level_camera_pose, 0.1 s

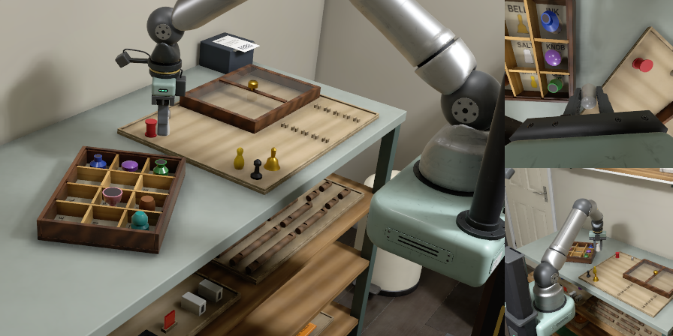R -132 738 1535, 0 100 0, -6 0 100, 28. Camera 834, 4 47 88, 100 -8 0
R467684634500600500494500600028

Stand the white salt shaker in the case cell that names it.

R462684622499600500498500600000
